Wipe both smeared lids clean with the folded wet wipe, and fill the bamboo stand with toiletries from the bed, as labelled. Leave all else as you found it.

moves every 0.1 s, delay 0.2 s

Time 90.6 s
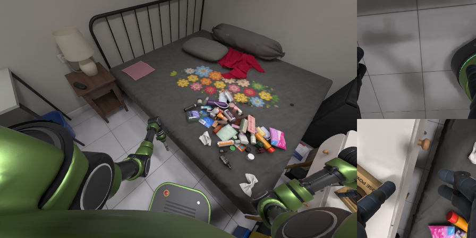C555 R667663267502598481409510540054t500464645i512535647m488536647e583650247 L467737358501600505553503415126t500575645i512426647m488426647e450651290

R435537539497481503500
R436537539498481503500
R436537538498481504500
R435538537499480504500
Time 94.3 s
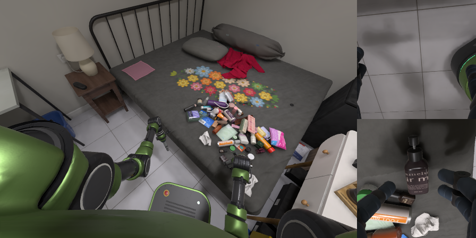C555 R588718313484595526414499450054t500464645i512535647m488536647e546653212 L467737359501600505553503415126t500575645i512426647m488426647e450651290

R499525502516501508500
R498527504510501505500
R497526504
R497518503
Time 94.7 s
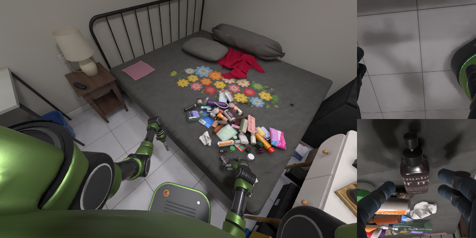C555 R587725314474586544413499450054t500464645i512535647m488536647e541653211 L467737359501600505553503415126t500575645i512426647m488426647e450651290

hold
hold
hold
hold
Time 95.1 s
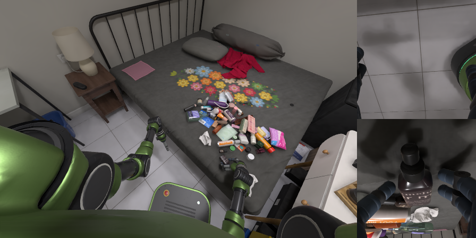C555 R586730315473585546413499451054t500464645i512535646m488536647e542653212 L467737359501600505553503415126t500575645i512426647m488426647e450651290

hold
Rt500504500i500496500m500496500
Rt500505500i500495500m500495500
Rt500505500m500495500
Rt500505500i500495500m500495500
Rt500505500i500495500m500495500
Rt500505500i500495500m500495500
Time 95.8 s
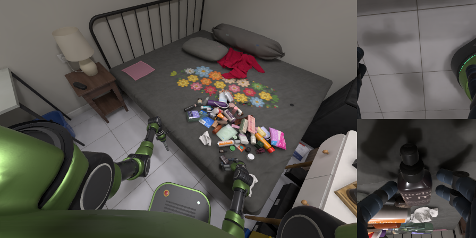C555 R586730315473585546413499451047t500468646i512533646m488531647e542653212 L467737359501600505553503415126t500575645i512426647m488426647e450651290

Rt500505500i500495500m500495500
Rt500501500i500495500m500498500
Ri500495500m500499500
Rt500499500i500495500
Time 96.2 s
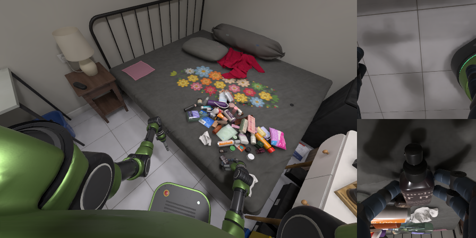C555 R586730315473585546413499451039t500473646i512530646m488528647e542653212 L467737359501600505553503415126t500575645i512426647m488426647e450651290

Ri500495500
Rt500502500i500499500m500498500
Rt500510497i500495498m500493498
Rt500517494i500489497m500487496
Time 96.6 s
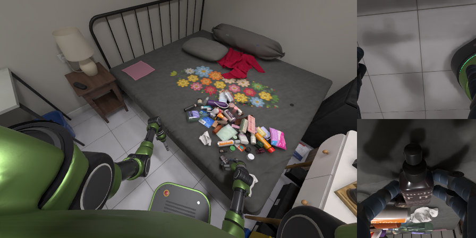C555 R586730315473585546413499451039t500471646i512528647m488528647e542653212 L467737359501600505553503415126t500575645i512426647m488426647e451651290

R501498501t500521493i500485496m500484495
R502483505i500484496
R505466510501501500500t500518494m500483495
R512450510503507504500t500512497i500489498m500488497
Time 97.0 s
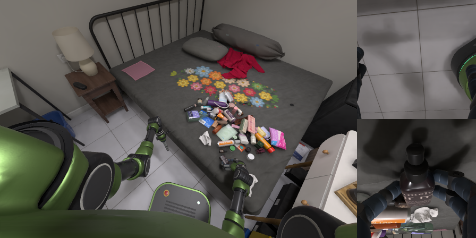C555 R587730315473585546413499451035t500475645i512528646m488527647e542653212 L467737359501600505553503415126t500575645i512426647m488426647e450651290

R521442506505515510500t500513496i500488497m500487496
R533440498507525519500t500515496i500487497m500486496
R543441489509534526500t500517494i500485496m500484495
R551444481511539530500t500518494
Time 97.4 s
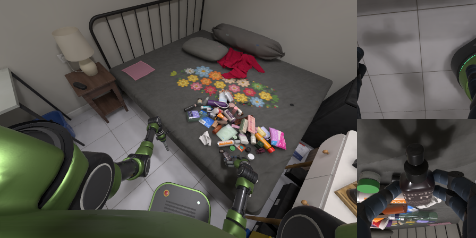C555 R591714318473582551409495459035t500474645i512528646m488527647e541653213 L467737358501600505553503415126t500575645i512426647m488426647e450651290

R554447475511542531500
R557449470512543532500
R558451467512543532500
R560452465513543532500
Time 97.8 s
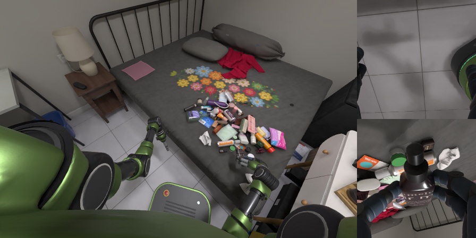C555 R607696313475565571406467497035t500475645i512527646m488527647e537653218 L467737358501600505553503415126t500575645i512426647m488426647e450651290

R560453463513542532500
R561455461514541532500
R561455459515541532500
R561456458516540531500
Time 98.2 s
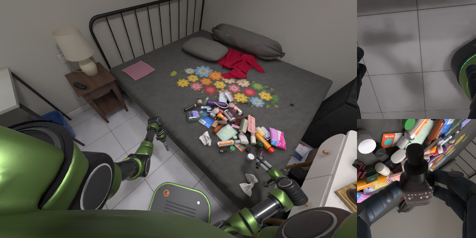C555 R626681302493547588431434530035t500475645i512527646m488527646e540655226 L467737358501600505553503415126t500575645i512426647m488426647e450651290

R560457458516539531500
R560458457517538530500
R560459456518538530500
R560460456520538530500
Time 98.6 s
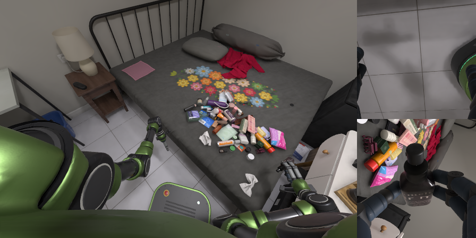C555 R646666289520533592475411538035t500474645i512527646m488526646e551656231 L467737359501600505553503415126t500575645i512426647m488426647e450651290

R560460455521538530500
R560461455522538530500
R561462455522537530500
R562464455524537530500
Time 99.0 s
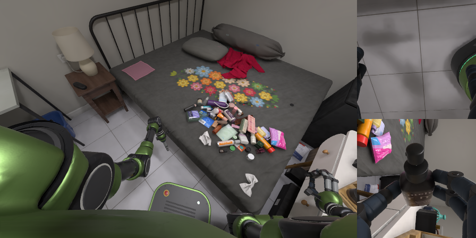C555 R666653275548525584519403518035t500474645i512527646m488526646e565655231 L467737359501600505553503415126t500575645i512426647m488426647e450651290

R562466455525537531500
R562469457526537531500
R561472459527537531500
R561477462529536531500
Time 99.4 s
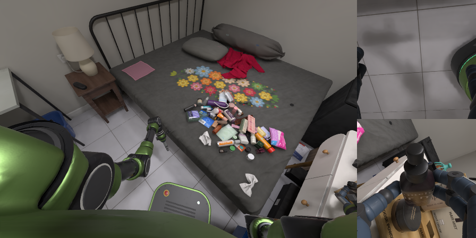C555 R687642260571525565550416478035t500474645i512527646m488526646e582652228 L467737359501600505553503415126t500575645i512426647m488426647e450651290

R560481465530536530500
R559488470531535530500
R558494477532534530500
R555505487531532529500
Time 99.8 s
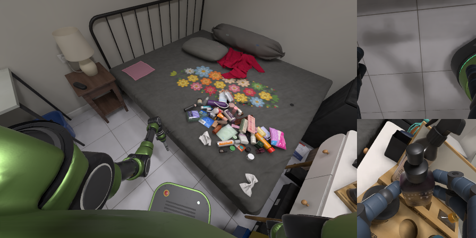C555 R708635248583535543556449434035t500475645i512527646m488526646e597645224 L467737359501600505553503415126t500575645i512426647m488426647e450651290

R549516495528529526500
R534526500520521519500
R519531501511513511500
R507525501
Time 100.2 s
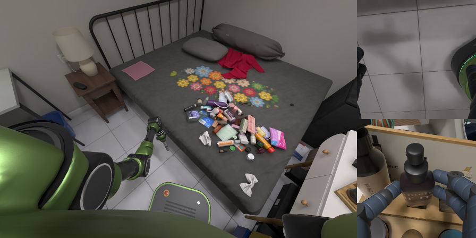C555 R725638243582549529537491408035t500475645i512527646m488526646e607639223 L467737359501600505553503415126t500575645i512426647m488426647e450651290

hold
hold
hold
hold
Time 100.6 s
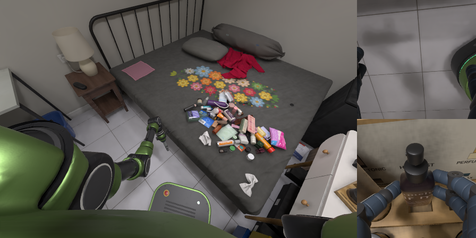C555 R729645243581553525530499405035t500475645i512527646m488526646e607639224 L467737359501600505553503415126t500575645i512426647m488426647e450651290

hold
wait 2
R497498499
hold
hold
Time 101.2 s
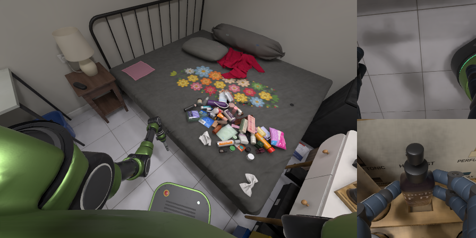C555 R729645243581553525530499405035t500475645i512527646m488526646e607640224 L467737359501600505553503415126t500575645i512426647m488426647e450651290

Rt500517495i500484495m500484495
R499498499
hold
hold
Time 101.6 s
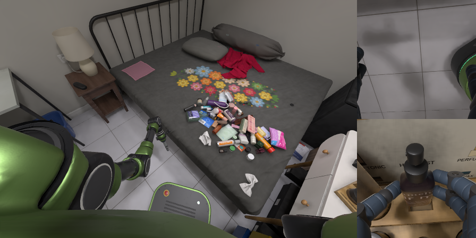C555 R728645243581553525530499405035t500474645i512527646m488526646e606640224 L467737359501600505553503415126t500575645i512426647m488426647e450651290

R498505498499500499500
R498513498498501498500
R498519498
R498521499
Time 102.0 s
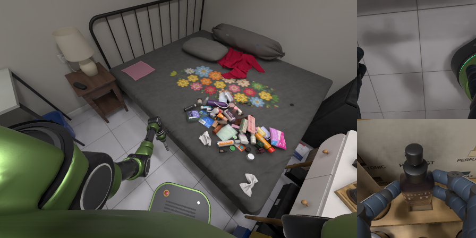C555 R728646243581553525530499405035t500474645i512527646m488526646e606640224 L467737359501600505553503415126t500575645i512426647m488426647e450651290

R498523500
R498524500500500499500
R499517500
R499509499
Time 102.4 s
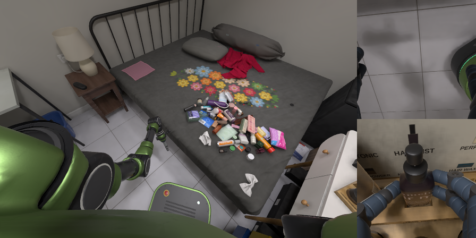C555 R728653243582552524529497404035t500474645i512527646m488526646e603642224 L467737359501600505553503415126t500575645i512426647m488426647e450651290

hold
hold
hold
R498498499t500513496i500488497m500488497
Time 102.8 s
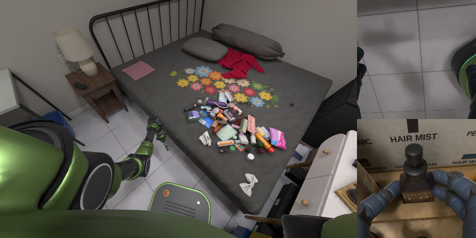C555 R728657243582552524529497404035t500474645i512527646m488526646e603642225 L467737359501600505553503415126t500575645i512426647m488426647e450651290

Rt500505499i500496499m500496499
R497497499t500499500i500501500m500501500
R495494498t500498500i500502500m500502500
R485485495t500497500i500503500m500503500
R472475493t500496500i500504500m500504500
R459469495498499502500t500491500i500508500m500508500
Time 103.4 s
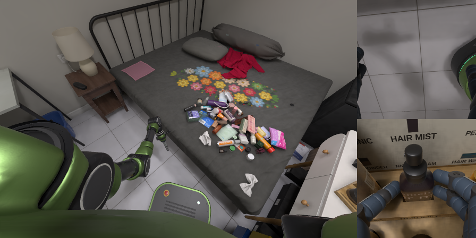C555 R726656242582552524529497405040t500471645i512529646m488528646e602643224 L467737359501600505553503415126t500575645i512426647m488426647e450651290

R449469501496497505500
R439479515493495509500m500506500
R433492527491493511500
R430506538490492512500
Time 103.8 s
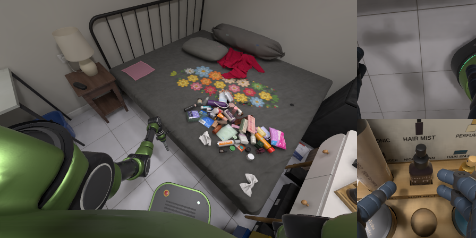C555 R712647242579556524532495405055t500463645i512536646m488535646e594647225 L467737359501600505553503415126t500575645i512426647m488426647e450651290

R431516543491491512500
R434525547492489512500
R438531550494488512500
R442536551495487512500
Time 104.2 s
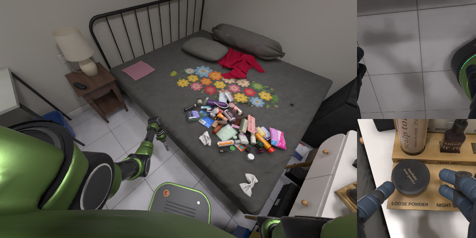C555 R690651255569568524541490410057t500463645i512537646m488537646e583652230 L467737359501600505553503415126t500575645i512426647m488426647e450651290

R445539552496487511500
R448542552496487510500
R450544552497487510500
R452546551497486509500
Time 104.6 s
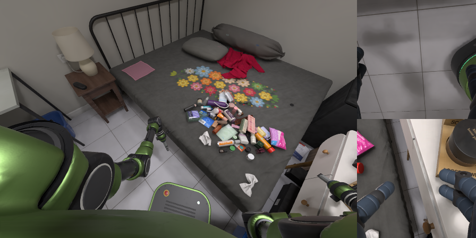C555 R672663273557577529555491417057t500463645i512537646m488537646e572654233 L467737359501600505553503415126t500575645i512426647m488426647e450651290

R453547551497486509500
R453549551497486509500
R454549551497487508500
R454550551497487508500
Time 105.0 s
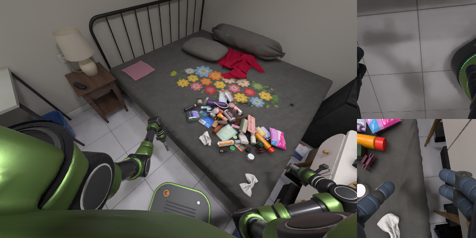C555 R657679290544584533567494426057t500463645i512537646m488537646e565655235 L467737358501600505553503415126t500575645i512426647m488426647e450651290

R454550551497487507500
R454550550497487507500
R456547548497488506500
R462541541498489505500
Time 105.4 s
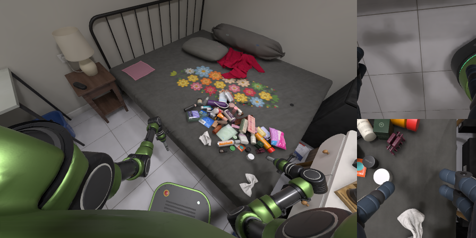C555 R642695307532588535578497437057t500463645i512537646m488537646e562655236 L467737358501600505553503415126t500575645i512426647m488426647e450651290

R469533532498491504500
R480521520
R489510510
hold
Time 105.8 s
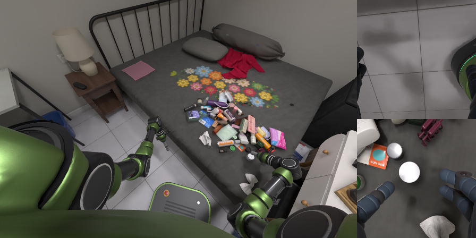C555 R631707318524590536584499445057t500463645i512537646m488537646e563655238 L467737358501600505553503415126t500575645i512426647m488426647e450651290

hold
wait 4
R501499500
hold
hold
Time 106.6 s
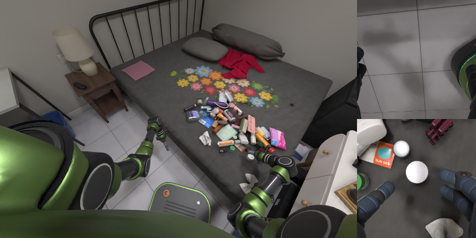C555 R630708319523590536584500446057t500463645i512537646m488537646e563655238 L467737358501600505553503415126t500575645i512426647m488426647e450651290

hold
hold
R503516504498499502500
R505531508497499503500
R506542510496500503500
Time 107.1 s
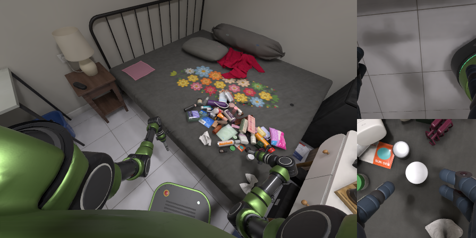C555 R631708319523590536584500446057t500463645i512537646m488537646e564655238 L467737358501600505553503415126t500575645i512426647m488426647e450651290

R505542509497500502500
R504537507
R503529505
R501519502
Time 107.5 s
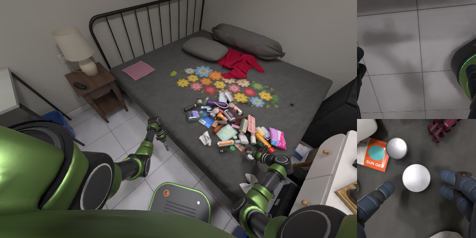C555 R632721323520592532584500446057t500463645i512537646m488537646e570654243 L467737358501600505553503415126t500575645i512426647m488426647e450651290

hold
hold
hold
hold
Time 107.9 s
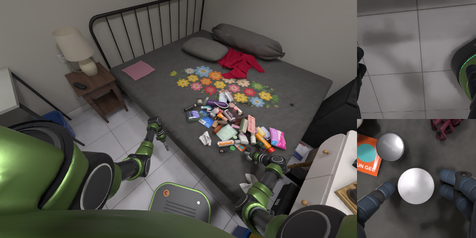C555 R633727324520593532584500446057t500463645i512537646m488537646e571653244 L467737358501600505553503415126t500575645i512426647m488426647e450651290

Rt500504500i500496500m500496500
Rt500505500m500495500
Ri500495500
Rt500505500i500496500m500495500
Rt500504500i500496500m500495500
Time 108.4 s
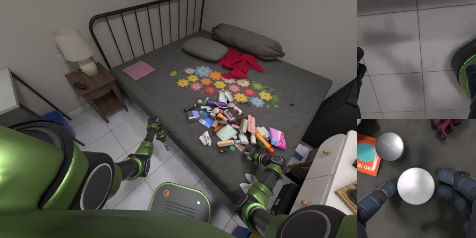C555 R633728323520593532584500446049t500467645i512534646m488533647e571653244 L467737358501600505553503415126t500575645i512426647m488426647e450651290

Rt500504500i500496500m500495500
Rt500504500i500496500m500495500
Rt500504500i500496500m500495500
Rt500499500i500496500m500499500
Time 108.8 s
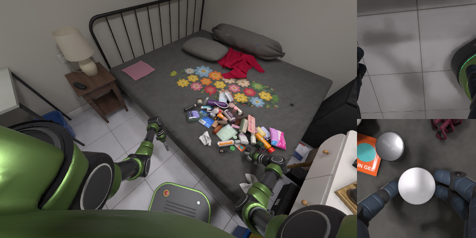C555 R633728323520593532584500446041t500471645i512529646m488528647e571653244 L467737358501600505553503415126t500575645i512426647m488426647e450651290

Ri500496500
Rt500507498i500496499m500495498
Rt500516496i500492498m500489497
R500496500t500522493i500488497m500485496
R500482500i500487496m500485496
R501464499i500486496m500484496
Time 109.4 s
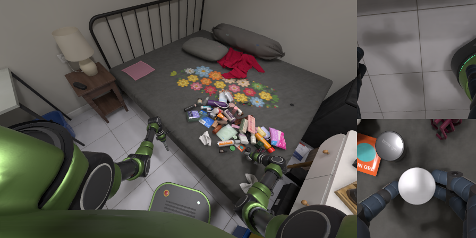C555 R633727323520593532584500446036t500473645i512527646m488527646e571653244 L467737358501600505553503415126t500575645i512426647m488426647e450651290

R506448495500503501500t500518495
R513439489500507501500i500485496
R522435479500512502500
R529434470499516502500
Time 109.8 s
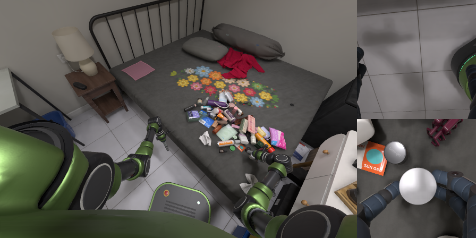C555 R635714322520593532583501444036t500474644i512527646m488527646e570654243 L467737358501600505553503415126t500575645i512426647m488426647e450651290

R535435463499520502500
R538437458499522501500
R540439455499524500500
R541441453498524500500
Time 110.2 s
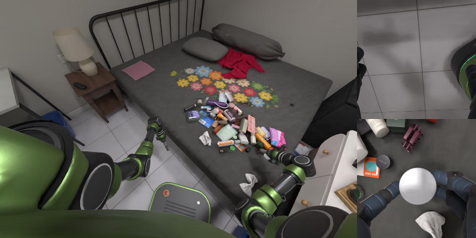C555 R645693312524593527570502429036t500474645i512527646m488527646e571654241 L467737358501600505553503415126t500575645i512426647m488426647e450651290

R541443452498525499500
R541445450498525499500
R542447449499526499500
R543447448499526499500
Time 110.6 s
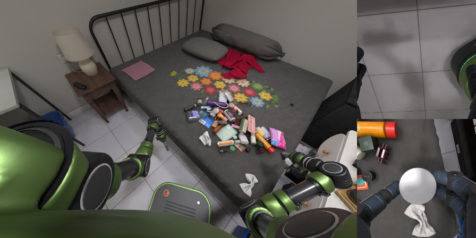C555 R659675296530594517548501412036t500474645i512527646m488527646e576653240 L467737358501600505553503415126t500575645i512426647m488426647e450651290

R543449447499526498500
R544451445499527498500
R545455444500527498500
R547459443500528498500
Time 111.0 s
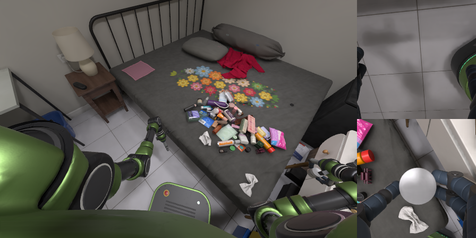C555 R673658279535593507521500402036t500474645i512527646m488527646e585650239 L467737358501600505553503415126t500575645i512426647m488426647e450651290

R550465442500528498500
R553471441500528498500
R555480439500529499500
R555489439500528499500
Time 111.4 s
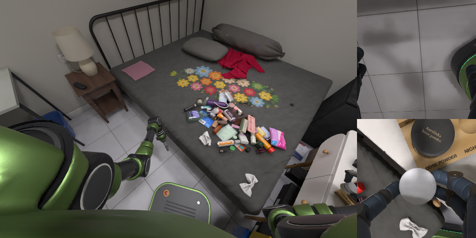C555 R689647261537593496490500400036t500474645i512527646m488527646e597645237 L467737358501600505553503415126t500575645i512426647m488426647e450651290

R552503444500527499500
R545516451500523499500
R531527466499516500500
R516532481499509500500
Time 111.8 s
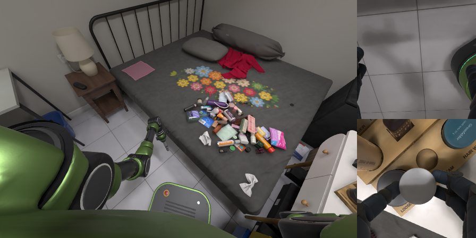C555 R706646242534593486461500408036t500474645i512527646m488527646e607640232 L467737359501600505553503415126t500575645i512426647m488426647e450651290

R506525492
R500515498
hold
R499501500500500499500
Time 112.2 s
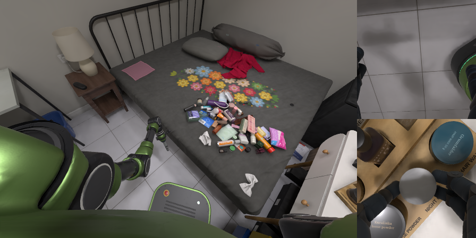C555 R710655237533593482454499411036t500474645i512527646m488527646e606640231 L467737359501600505553503415126t500575645i512426647m488426647e450651290

hold
hold
hold
hold
hold
